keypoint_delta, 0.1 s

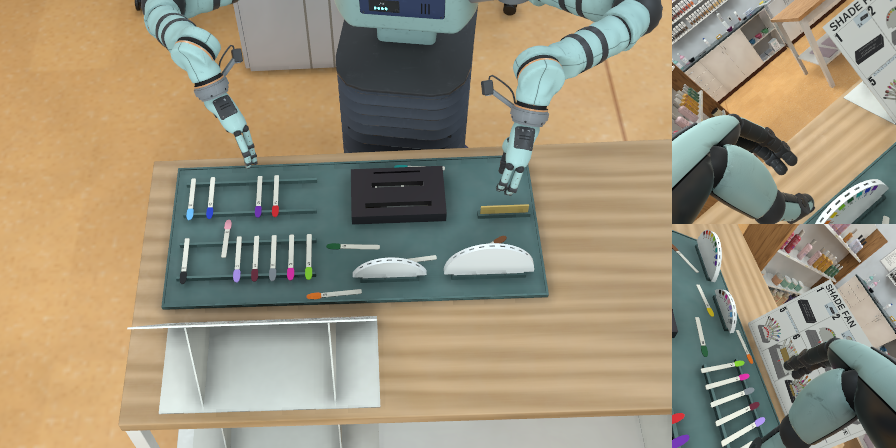R -263 1344 1132, 0 100 0, 51 0 -86, 81, tips 13 -10 103, 18 89 104, 3 90 105. L 226 1319 1008, -20 98 1, 6 0 100, 28, tips 13 -18 105, 20 -59 105, 5 -60 105. Base. Camera 1605, -5 82 57, 100 6 0

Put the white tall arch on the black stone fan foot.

R500500500t500500500i500500500m500500500 L501550488486498493489497502t500498500i500500500m500501500 B500500500
